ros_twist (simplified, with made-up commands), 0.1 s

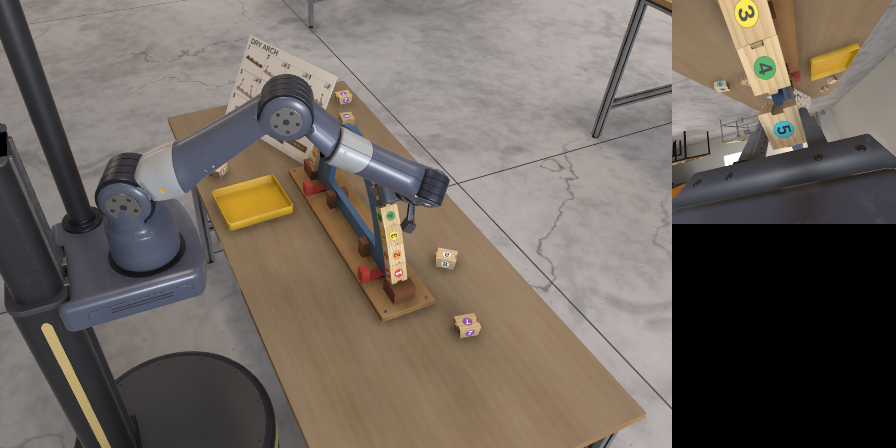R 619 -30 280, -1 80 -59, -100 -1 0, 43. Base. Camera 73 -1019 1170, 29 69 -67, 92 -39 1

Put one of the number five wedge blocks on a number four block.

twist: {linear: {x: 0.002, y: 0.018, z: -0.049}, angular: {x: 0.00, y: 0.00, z: 0.00}}
gripper: {position: 0.034}
cmd_vel: {linear: {x: 0.000, y: 0.000}, angular: {z: 0.00}}
